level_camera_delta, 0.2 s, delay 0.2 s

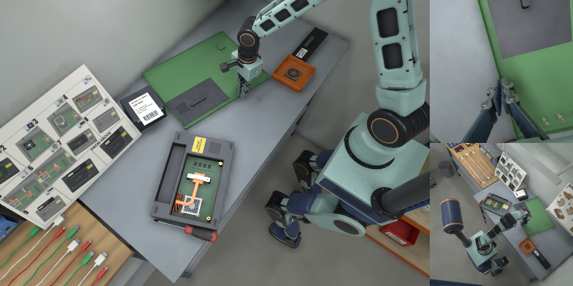R 108 859 649, 0 100 -1, -60 1 80, 2. Base. Camera 884, 0 89 45, 100 0 0

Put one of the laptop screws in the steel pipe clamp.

R504500510500494500498 B500500500
